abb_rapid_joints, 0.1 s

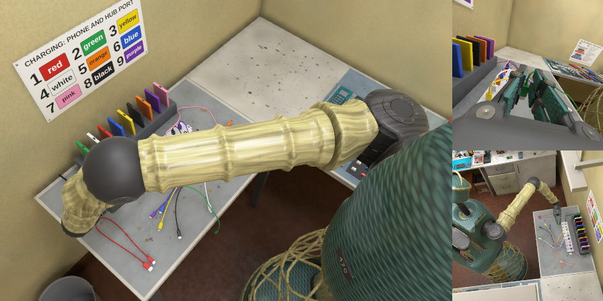R joints 96 -3 -14 78 -34 -93 -22, 598 -446 140, -78 -62 -7, -62 79 -1, 15. Torso joints 806. Camera 506 108 1117, -17 -51 -84, -98 20 7
MoveAbsJ [95.6,-3.3,-14.0,77.7,-33.7,-92.5,-21.5], vmax, fine, tool0;
g_MoveTo 14.8;
Set_torso [805.9];

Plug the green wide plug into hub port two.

MoveAbsJ [90.4,-1.1,-16.1,68.1,-36.5,-95.3,-25.6], vmax, fine, tool0;
g_MoveTo 5.5;
